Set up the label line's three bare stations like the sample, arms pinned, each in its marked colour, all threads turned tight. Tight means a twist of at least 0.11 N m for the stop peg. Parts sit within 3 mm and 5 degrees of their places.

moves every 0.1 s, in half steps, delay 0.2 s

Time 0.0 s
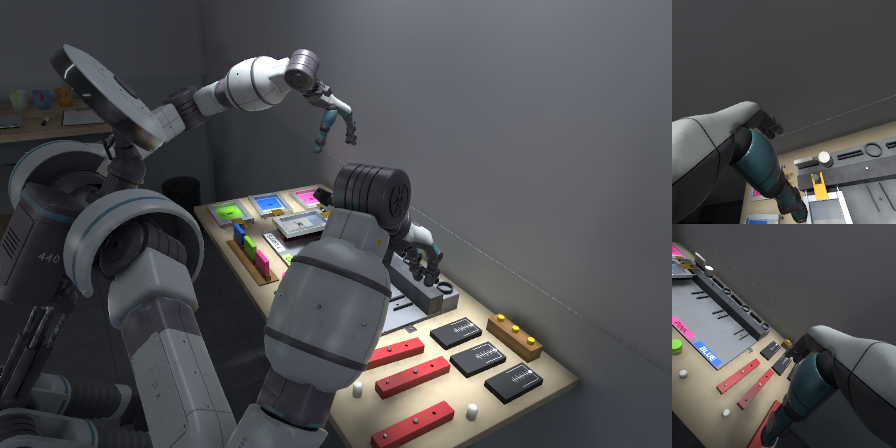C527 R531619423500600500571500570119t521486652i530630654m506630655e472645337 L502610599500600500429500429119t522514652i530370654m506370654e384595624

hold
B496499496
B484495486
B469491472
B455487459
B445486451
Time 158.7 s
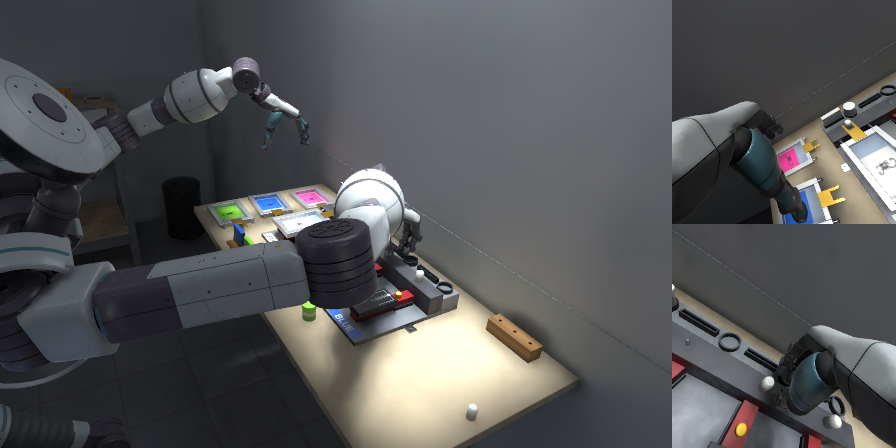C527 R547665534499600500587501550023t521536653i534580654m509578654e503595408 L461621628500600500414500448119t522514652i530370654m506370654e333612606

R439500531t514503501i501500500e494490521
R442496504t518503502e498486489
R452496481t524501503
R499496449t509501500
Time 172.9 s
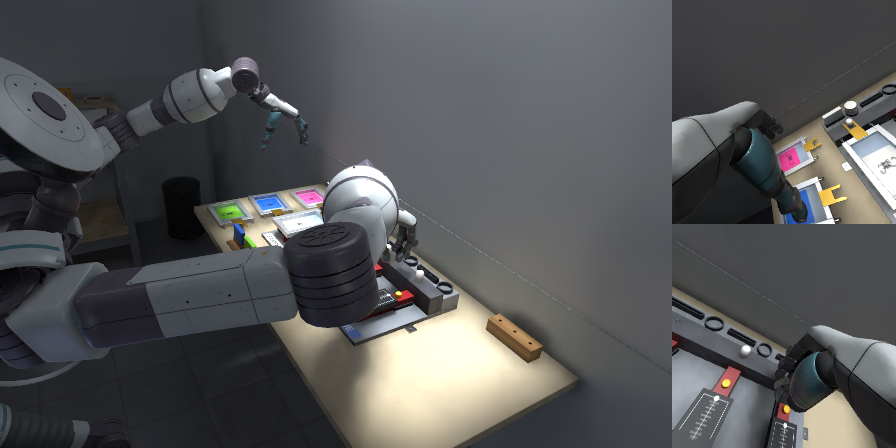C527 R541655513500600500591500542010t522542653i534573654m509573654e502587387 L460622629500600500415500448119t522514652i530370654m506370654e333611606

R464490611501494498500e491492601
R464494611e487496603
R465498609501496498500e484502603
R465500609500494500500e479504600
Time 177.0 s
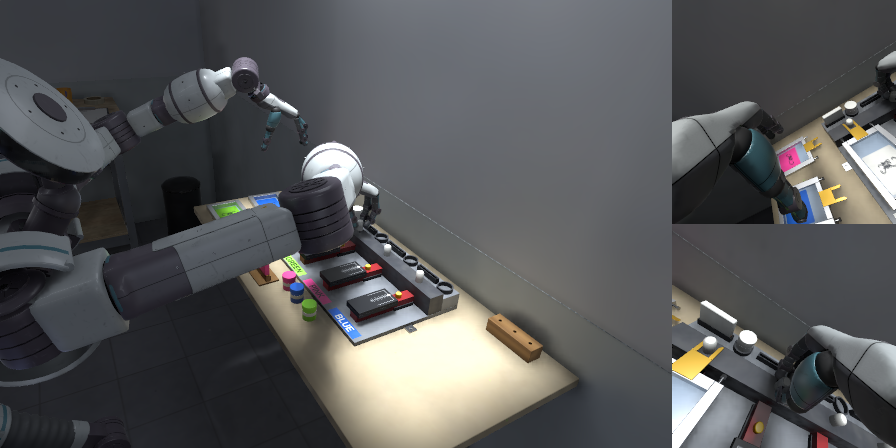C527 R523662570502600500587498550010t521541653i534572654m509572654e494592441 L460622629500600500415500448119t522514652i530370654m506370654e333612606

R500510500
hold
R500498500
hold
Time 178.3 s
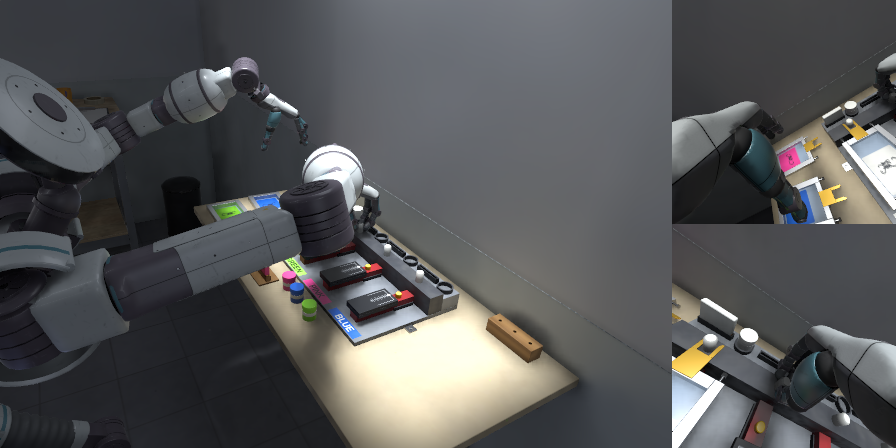C527 R523664570501600501587499550011t521541653i534573654m509573654e494593441 L460622629500600500415500448119t522514652i530370654m506370654e333612606

Rt500499500i500501500m500501500
R503498500t500497500i500502500m500503500
R515500507i500503500m500504500
R527500518
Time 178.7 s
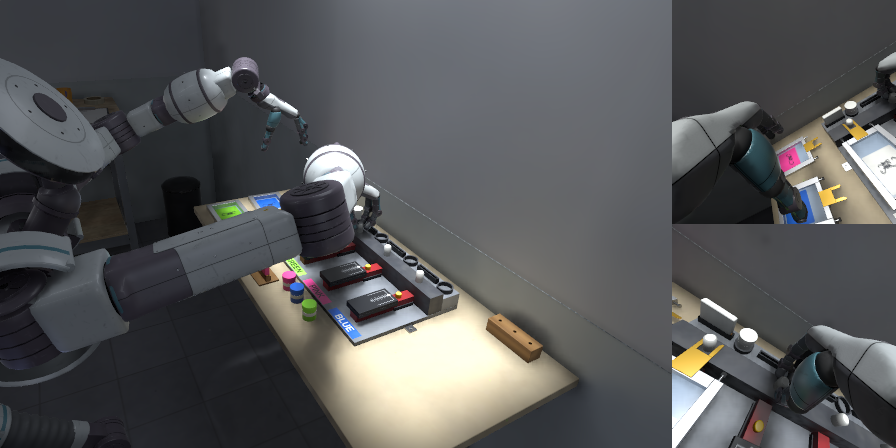C527 R523664569500600500586500551014t521540653i534575654m509574654e495593440 L460622629500600500415500448119t522514652i530370654m506370654e333612606

R518500529
R500502533t501506499
R473504529t503512498
R455504519t504515498e491488516
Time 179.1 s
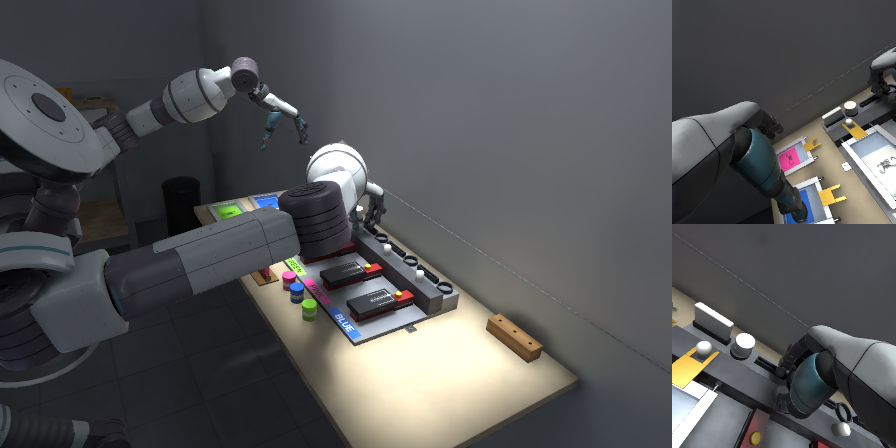C527 R526663572500600500586500551030t519527654i534578654m509578654e494595443 L460621628500600500415500448119t522514652i530370654m506370654e333612606

R457502490t503511498
R472498461t501500500i500501500m500502500
R502498438t500496501i500502500
R528500431t499495501e523490437
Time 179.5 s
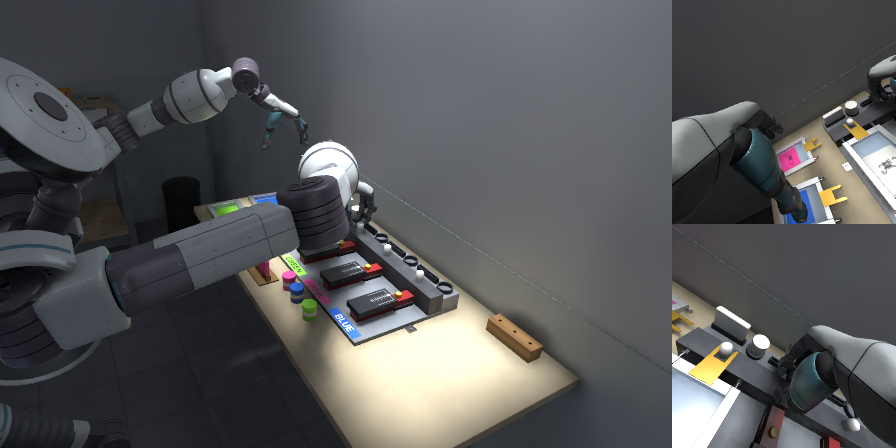C527 R518664574500600500586500551017t522541652i534578654m509579655e492594446 L460622629500600500415500448119t522514652i530370654m506370654e333612606

R549504439m497487496
R553504463m498488496
R548506499i496489498m500497499
R531500539m501501501
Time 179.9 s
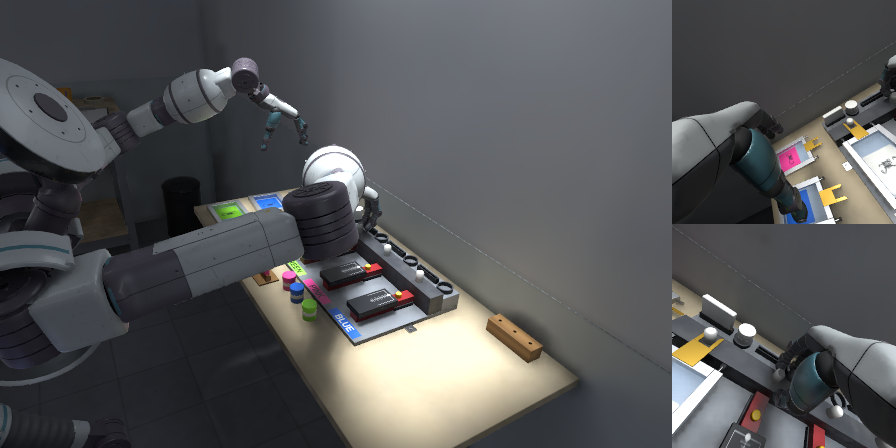C527 R523663564501600501586499551026t522536653i536587656m509580654e496592435 L460622629500600500415500448119t522514652i530370654m506370654e332612606

R500502563i499499500
R473502568i500501500e473502565
R451500551m500501500
R440500532t513503501
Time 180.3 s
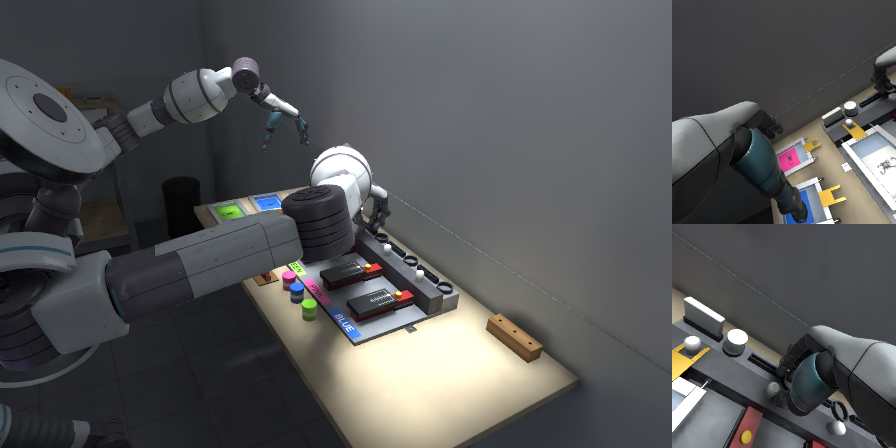C527 R529664569499600500586501551023t519536653i533579654m509579654e495595440 L461622628500600500415500448119t522514652i530370654m506370654e333612606

R449500501t517509500
R471502465t504503500
R500500440t499501500e522486441
R526500429e523488437
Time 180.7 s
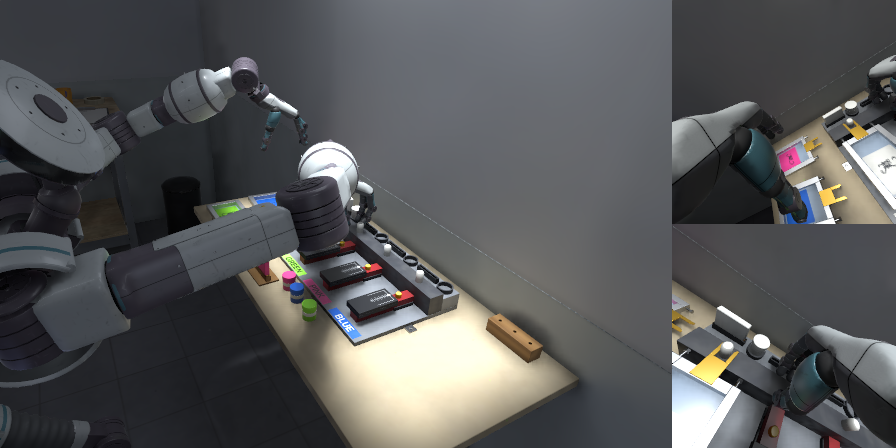C527 R519664575500600500586500551024t523535653i534580654m509580654e492594446 L460622629500600500415500448119t522514652i530370654m506370654e333612606

R550504438m497488497e519496449
R556506462i499498500m498486496
R552506497i496489499m499495499
R532500537m500501500
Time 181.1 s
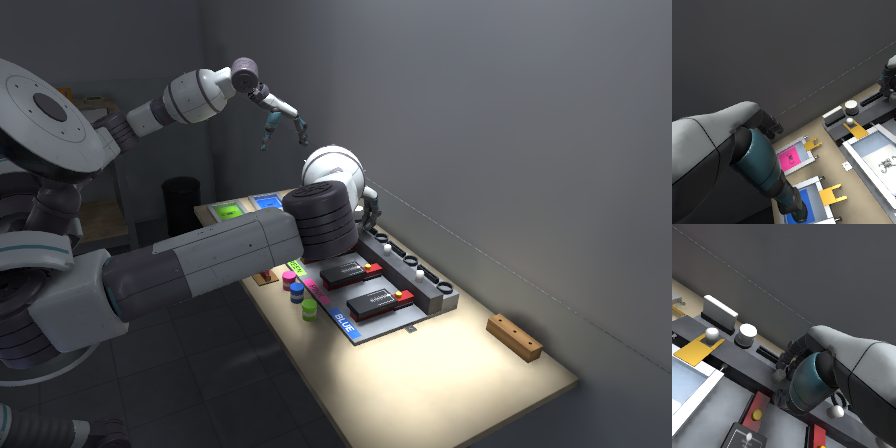C527 R523663564501600501586499551027t522536653i536588656m509581654e496592436 L460622629500600500415500448119t522514652i530370654m506370654e332612606

R500502563i500499500m501503501
R472502569i500501500e473504565
R451500551t502500500e477492550
R437500533t513503501
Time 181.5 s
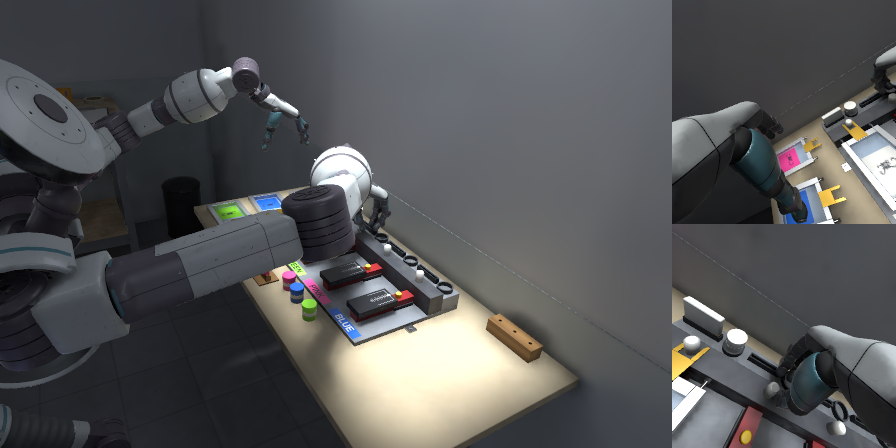C527 R528664570500600500586501550025t515534653i533579655m509580654e495595440 L461622629500600500415500448119t522514652i530370654m506370654e333612606

R446502502t517509500
R470498467t505504500
R502500438t500501500
R526500429t498499500e524494438
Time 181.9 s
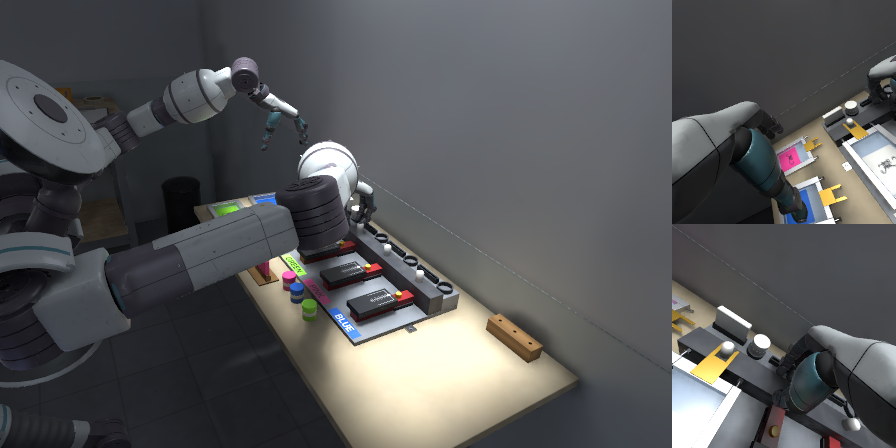C527 R518664575501600500586500551024t523536653i533580655m509580654e492594446 L460622630500600500415500448119t522514652i530370654m506370654e333612606

R550504438t498499500m497488497e520498447
R556504462m498485496e511504476
R552506497i497489498m499495499e500512510
R532502537m500501500e487512540
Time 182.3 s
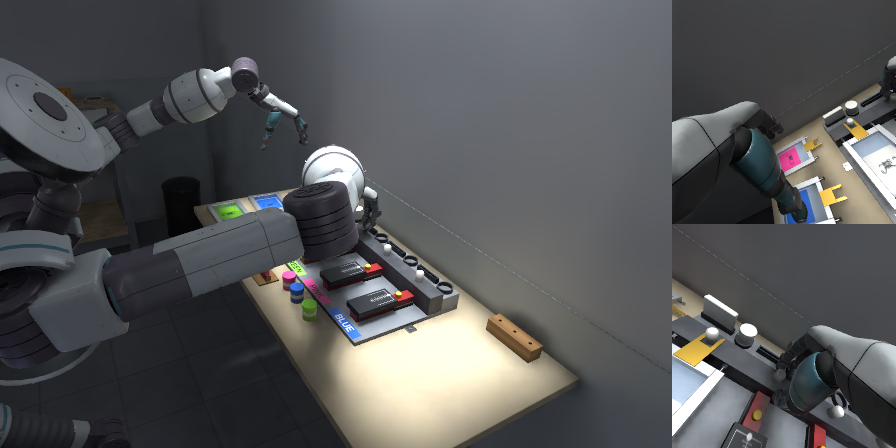C527 R523663564501600501586499551028t522536653i535587656m509581655e496592436 L460622629500600500415500448119t522514652i530370654m506370654e332612606

R500502563i500499500
R473502568i500501500
R453498552
R441500535t513505500
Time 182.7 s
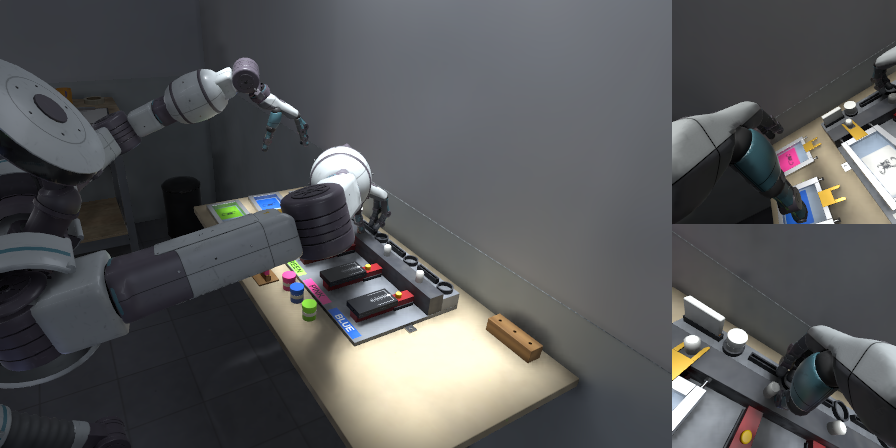C527 R529664569499600500586500551024t520535653i534579655m509580654e495595440 L461622628500600500415500448119t522514652i530370654m506370654e333612606

R455500519t515510499e491488516
R482502507t504504499
Rt499500500
hold
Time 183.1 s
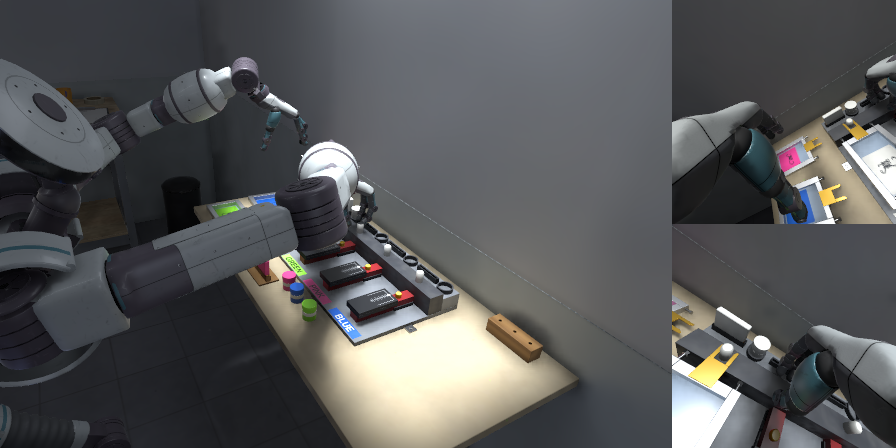C527 R519664577500600500586500551023t523536653i534580654m509580654e492594447 L460622629500600500415500448119t522514652i530370654m506370654e333612606

hold
hold
R490498477
R485498453
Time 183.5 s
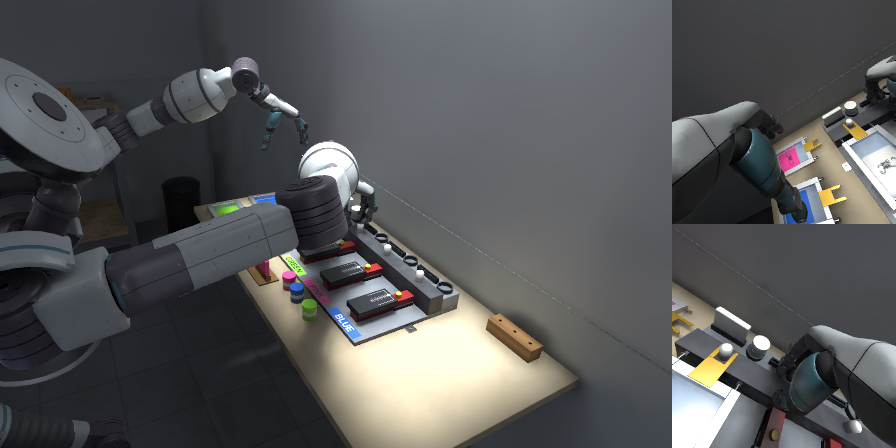C527 R519664576500600500586500550024t522536653i534580655m509580654e492594447 L460622629500600500415500448119t522514652i530370654m506370654e333612606

R504498435
R529502432e522492441
R551506443m498485497
R557504465m499486496
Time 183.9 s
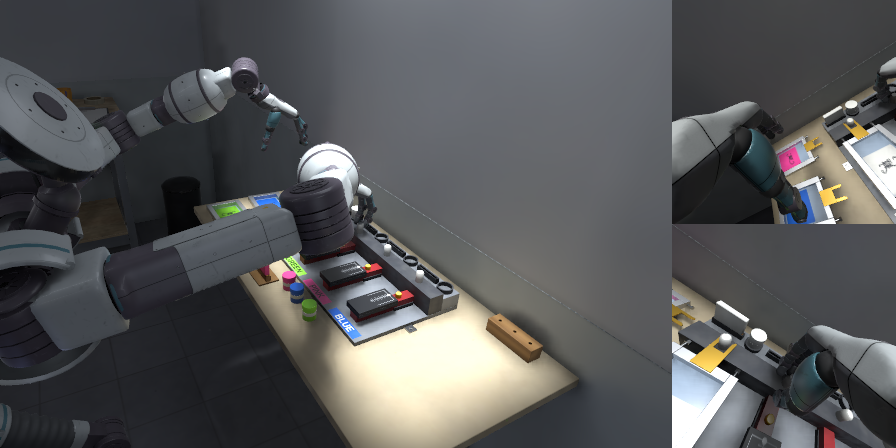C527 R519663569501600501586499551030t522536653i534580655m511593657e494592440 L460622630500600500415500448119t522514652i530370654m506370654e332612606

R550506500i496489498m500496499
R530500540i499496499m500501500
R496502565i500499500m500503501e476506565
R471502568
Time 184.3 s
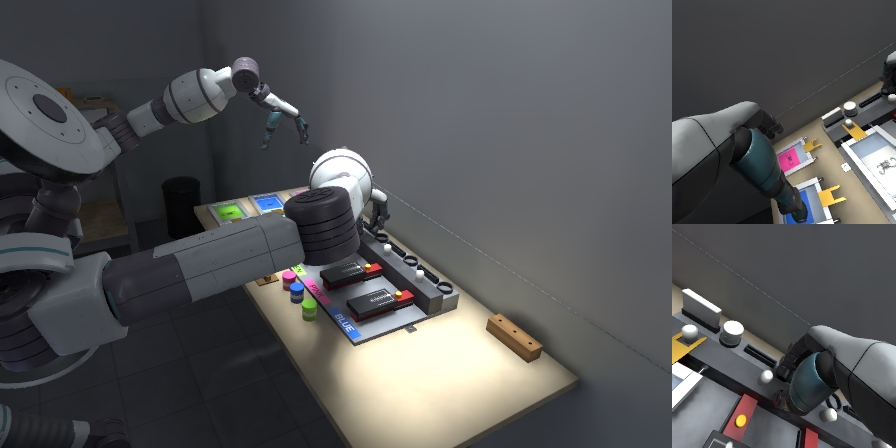C527 R529664564500600500586500551022t522536653i533580654m509577653e497593434 L461621628500600500414500448119t522514652i530370654m506370654e333612606

R450500550i500501500
R440500530t513505501
R452502496t513509500
R473502462t503503500e513482463
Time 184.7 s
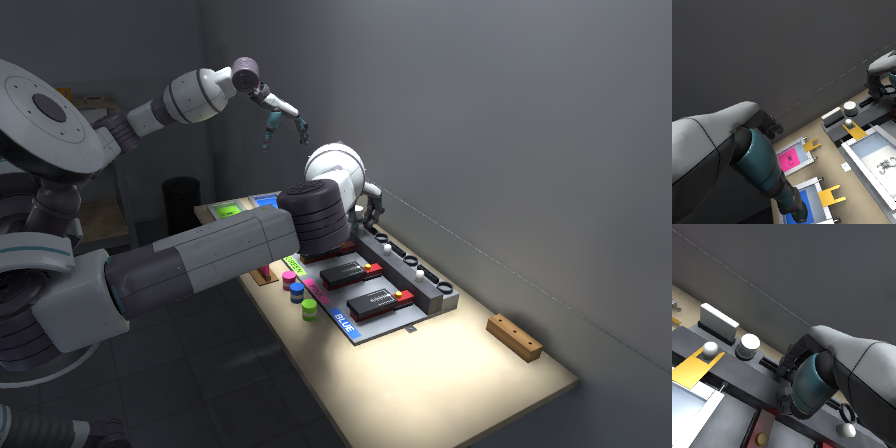C527 R522664575500600500586500551028t517532653i533580654m509580654e493595445 L460621628500600500415500448119t522514652i530370654m506370654e333612606

R504500438t499500500e522486441
R531500430e523490437
R552506439m498487497e520502447
R557502465m499487497
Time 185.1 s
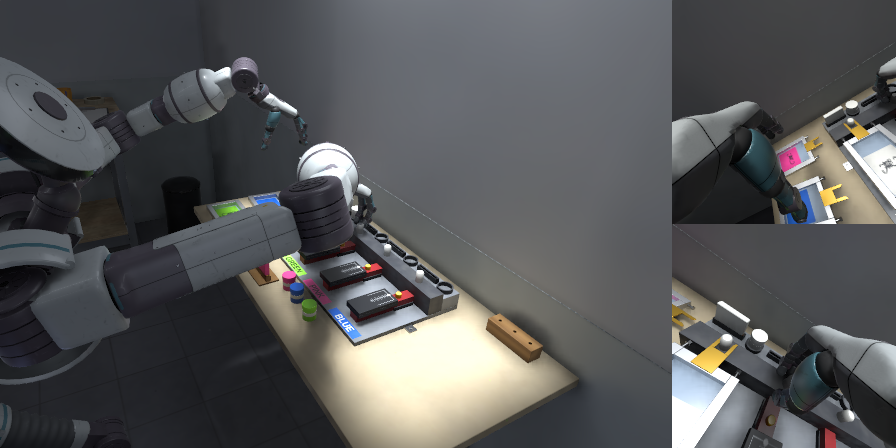C527 R519664569501600501586499551030t523536653i533580654m511592657e494592441 L460622630500600500415500448119t522514652i530370654m506370654e332611606

R548504504i497489499m500497499
R527500541i500496500m500501500
R496504565i500499500
R472502567i500501500e473502565
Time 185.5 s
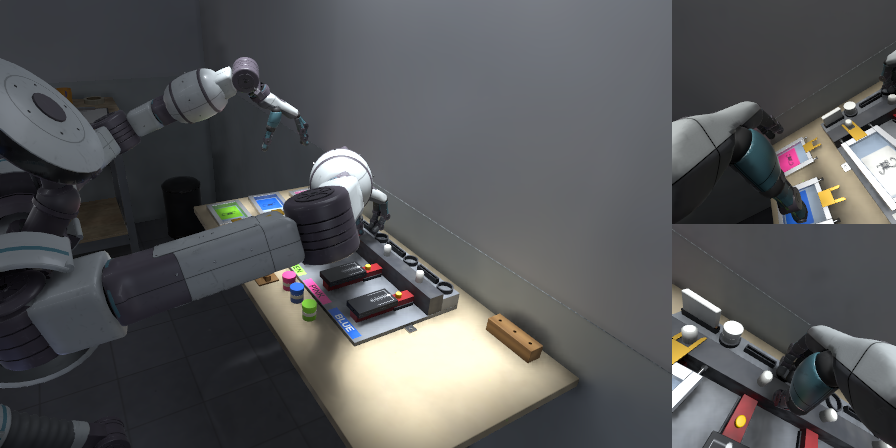C527 R529664564500600501586500551023t522536653i533580655m509578654e497593435 L461621628500600500414500448119t522514652i530370654m506370654e333612606

R451500548i500501500m500501500
R437500530t514504501
R442498504t517505501
R469500469t509504500
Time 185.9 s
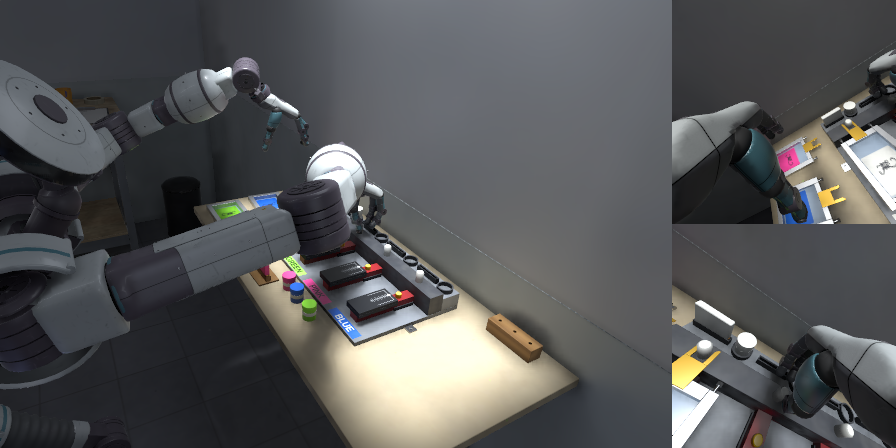C527 R524664573500600500586500551028t508531653i533580655m509580654e493595445 L461622628500600500414500448119t522514652i530370654m506370654e333612606

R505500441500502500500t501501500e521484443
R531502430t499499500
R556504437m497489498
R558504461m497484496
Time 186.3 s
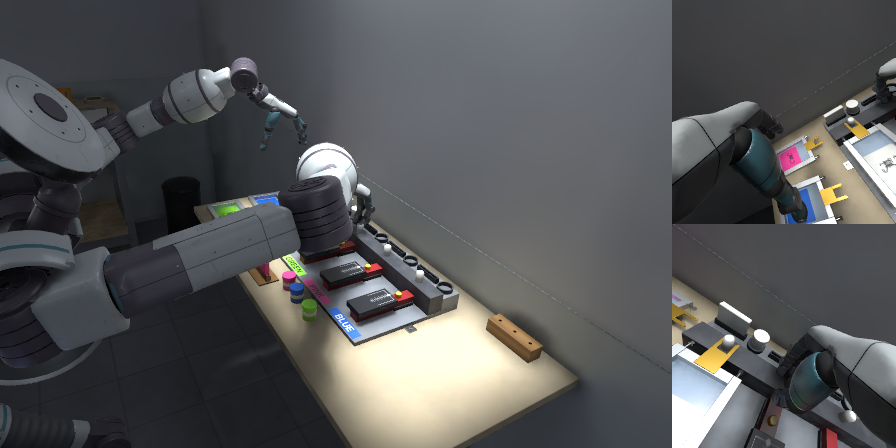C527 R517664571501600501585499552029t523536653i534580655m513592657e494592441 L459622630500600500415500448119t522514652i530370654m506370654e332612606

R563506490i497497499m499487496
R547506521i496493499m500496499
R502502557i499498500m500502501e477508563
R471500568i499500500m500504501e471498564
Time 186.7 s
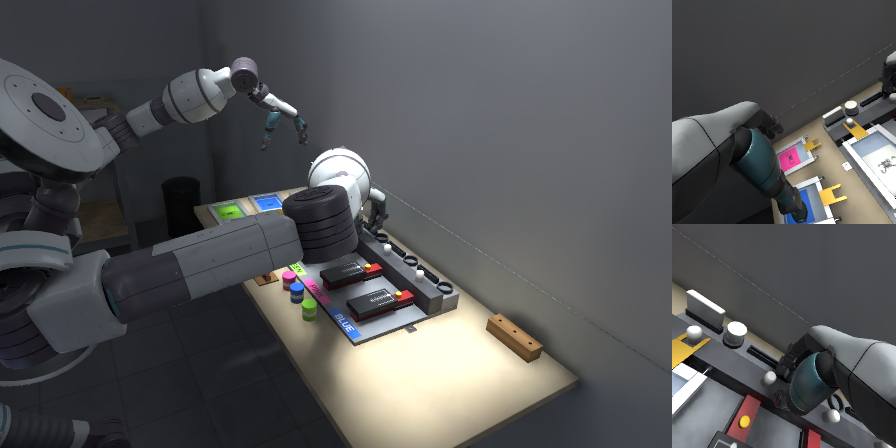C527 R527664564500600500586500551023t521536653i534581655m509577653e497594435 L460622629500600500415500448119t522514652i530370654m506370654e332612606

R448498551i500501500
R437498530t512502501
R442496501t520502502
R467500470t514504500
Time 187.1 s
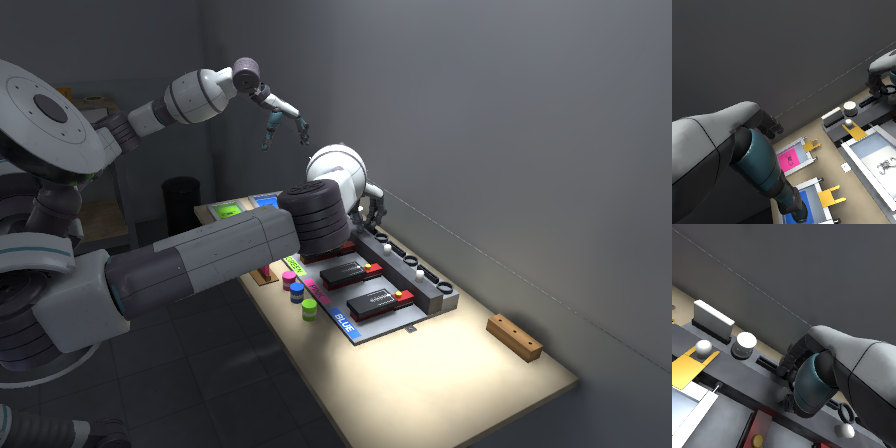C527 R525665573500600499586500550026t503533651i533580655m509580654e493595445 L461622628500600500414500448119t522514652i530370654m506370654e333612606

R505502444t502501500e521486443
R531502433t498500500e522488439
R554504436t497499500m498489498
R556504460m498486496
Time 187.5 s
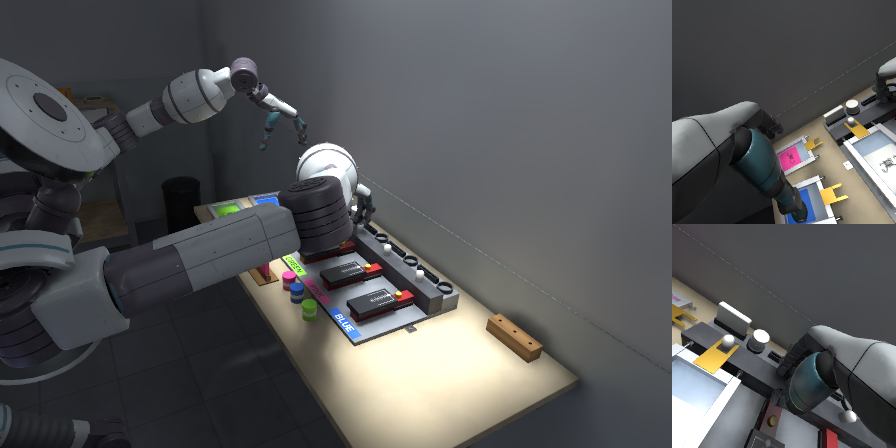C527 R517664572501600501586499552028t524536653i534580655m511589656e494592441 L459622630500600500415500448119t522514652i530370654m506370654e332612606

R563506490i496497499m499489496
R541504526i496493498m500498499
R501502558i499499499m500502501e477508563
R473500562m501504501e475500559
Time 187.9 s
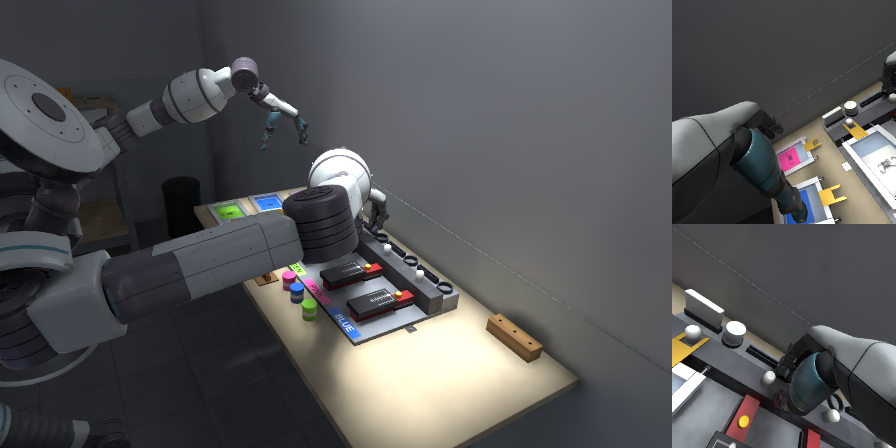C527 R528664565500600501586500551022t521536653i534581655m508576653e496593435 L461621628500600500414500448119t522514652i530370654m506370654e333612606

R462498524m500503501
R464498485t512502502i501500501
R473496477t515499503
Rt511501500
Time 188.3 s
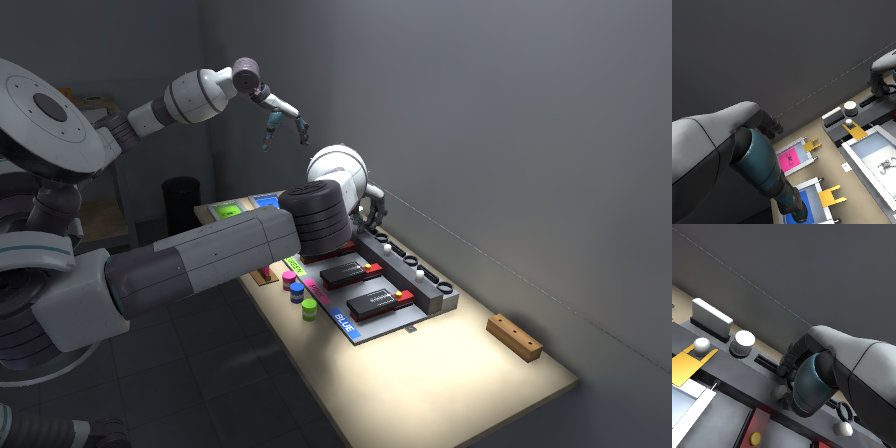C527 R526665571500600500586500550024t510536652i533580654m509580654e493594443 L461622629500600500414500448119t522514652i530370654m506370654e333612606

Rt502500500
R502502501t499500500
hold
Rt498500500
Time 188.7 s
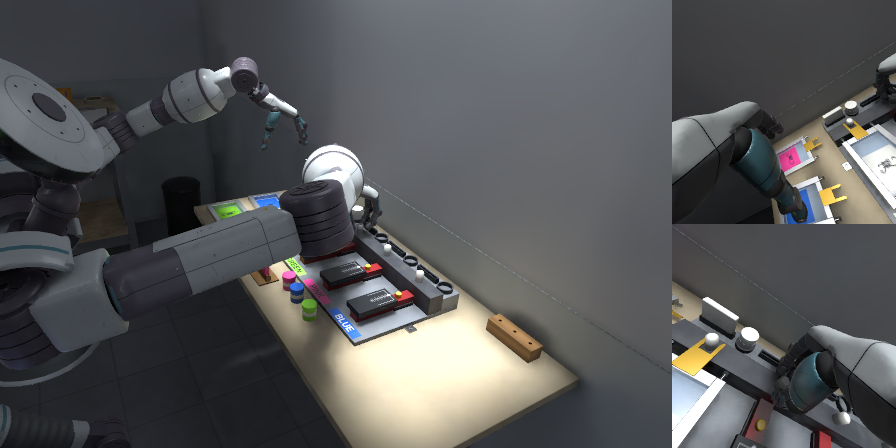C527 R522664569500600500586500550024t525536653i534580655m509581654e494593440 L460622629500600500415500448119t522514652i530370654m506370654e332612606

hold
R500498497
R502500497
hold
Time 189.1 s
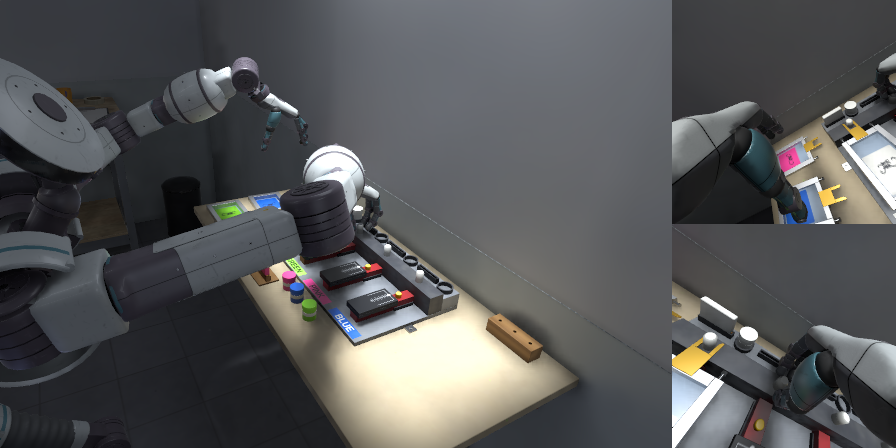C527 R523664569500600500586500550024t522536654i534580655m509581654e495593440 L460622629500600500415500448119t522514652i530370654m506370654e333612606

hold
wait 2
Rt500504500i500496500m500497500
Rt500506500i500494500m500495500
Rt500506500i500494500
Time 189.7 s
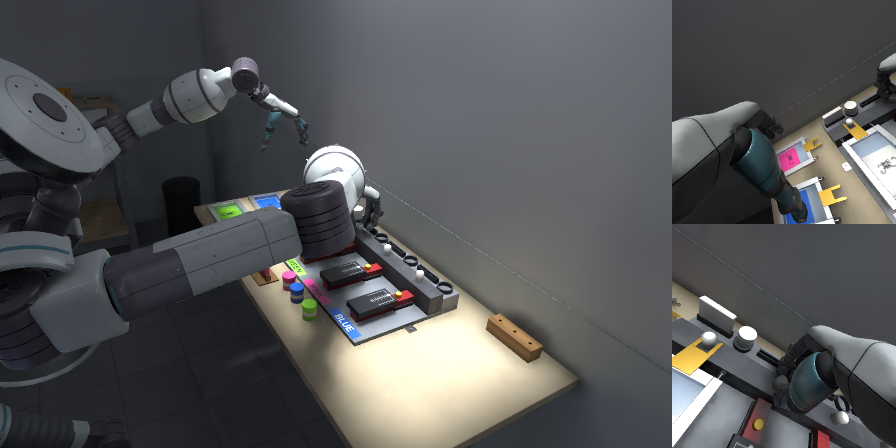C527 R523664569500600500586500550024t522536654i534580655m509581654e495593440 L460622629500600500415500448119t522514652i530370654m506370654e333612606

Rt500506499i500499499m500495500
R497500500t500505500m500495500
Rt500500499i499500499m500495500
Rt500499500m500495500
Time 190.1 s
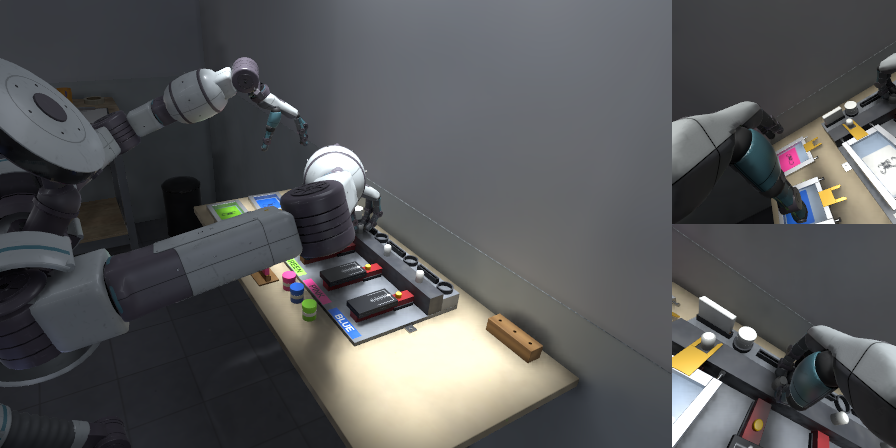C527 R523664569500600500586500550014t522541654i534577656m509576654e495593440 L460622629500600500415500448119t522514652i530370654m506370654e333612606

Rm500495500
R500500500i500499500m500495500
Rt500502500m500499500
Rt501511497i499495498m500496497
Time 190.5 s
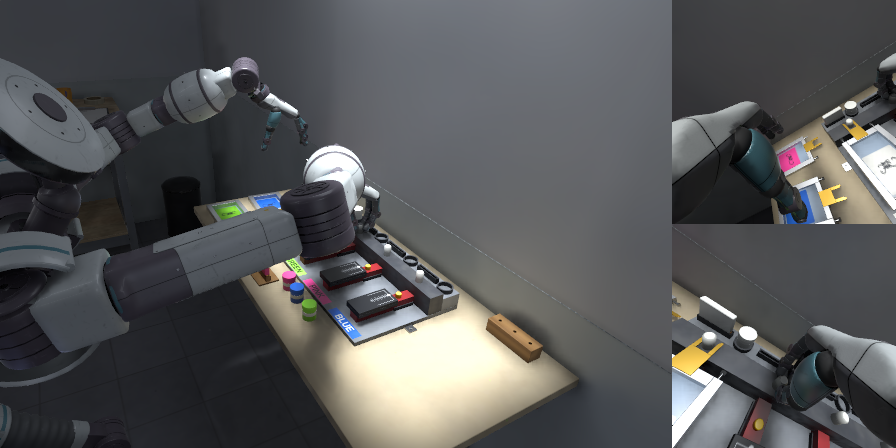C527 R523664569500600500586500550012t521542653i534578655m509569655e495593440 L460622629500600500415500448119t522514652i530370654m506370654e333612606

Rt502519494i498490497m499492495
Rt502521492i498489496m499490494
Rt502516494i499491497m499493496
R500498500500516500500t502517494i499489497m500496499
R502498501500544500500t502519493i498488496e481488535
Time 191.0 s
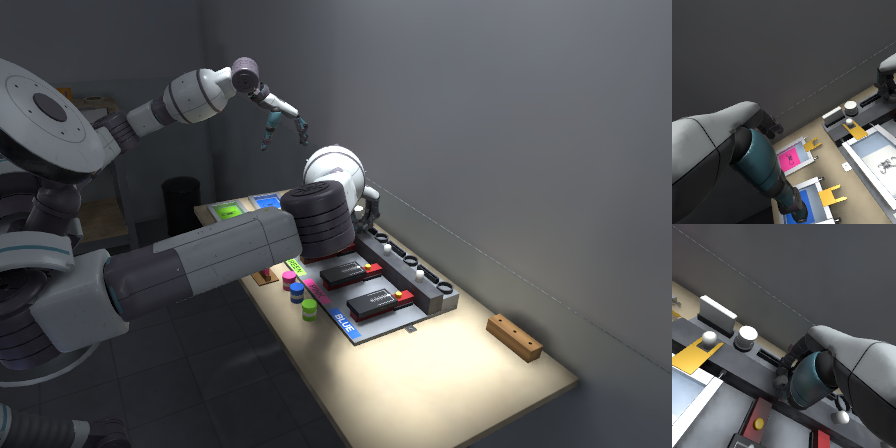C527 R523664569500600500586500550005t521545653i533577654m508565652e495593440 L460622629500600500415500448119t522514652i530370654m506370654e333612606

R500498503500566500500t503522492i498486496m500497499
R502498501500574500500t504523491i497486496m500496498e463490572
R503498500498574499500m500495498
R503498500498574499500t508523492
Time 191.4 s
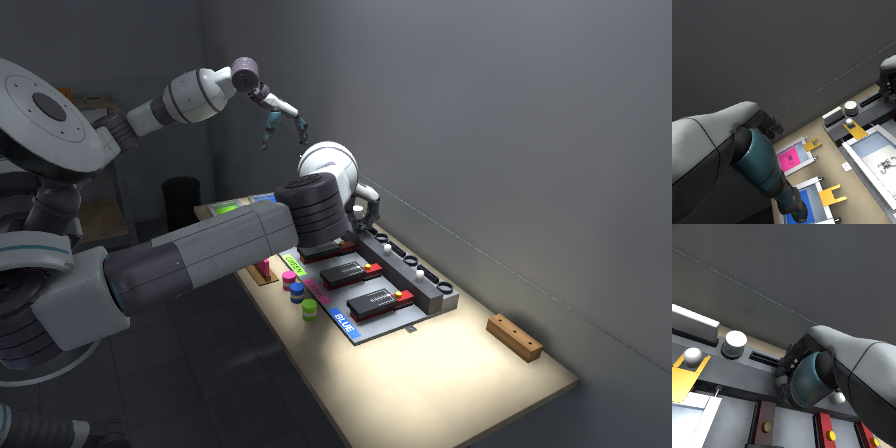C527 R523664569499600501598500521003t518546652i535576654m508564652e492592446 L460622629500600500415500448119t522514652i530370654m506370654e333612606

R501498498497570500500e455510576
R501500498497566500500t511524492m499493497
R503498500498562499500e462538567
R502498497498558499500t513523491e468562561
